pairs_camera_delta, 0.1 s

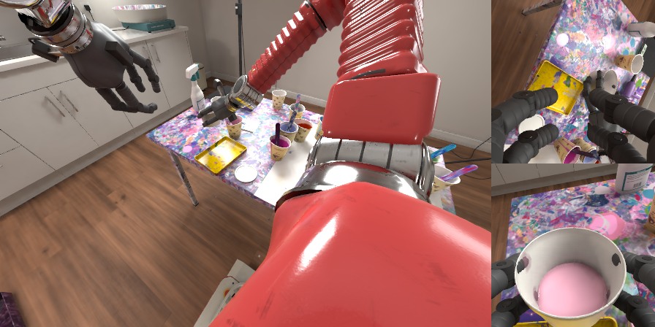R -138 -190 662, -61 7 79, 66 -50 56, 72, tips 18 -46 147, 18 42 147, -18 38 146, -18 -41 146. L -225 -152 369, 5 15 99, 8 -99 14, 26, tips 18 21 147, 18 -21 147, -18 -21 147, -18 21 147. Camera 505, 0 -67 -74

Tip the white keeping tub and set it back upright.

R: position x=+31 y=-8 z=-4 rotation rx=-5.6 ry=-0.9 rz=-6.6 grip=-15 thumb thumb_x=+0 thumb_y=+9 thumb_z=-1 index index_x=+0 index_y=-16 index_z=-2 middle middle_x=+0 middle_y=-14 middle_z=-2 ring ring_x=+0 ring_y=+16 ring_z=-3 | L: position x=+0 y=+0 z=+0 grip=+1 thumb thumb_x=+0 thumb_y=+1 thumb_z=+0 index index_x=+0 index_y=+0 index_z=+0 middle middle_x=+0 middle_y=-1 middle_z=+0 ring ring_x=+0 ring_y=+0 ring_z=+0
